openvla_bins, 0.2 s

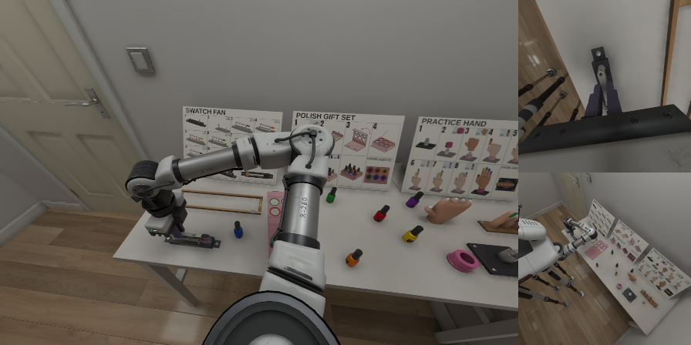R -244 181 527, 0 74 67, 11 -66 74, 9. Base. Camera 544, 0 -74 -67

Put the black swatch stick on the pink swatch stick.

128 130 130 128 128 128 0 128 128 128
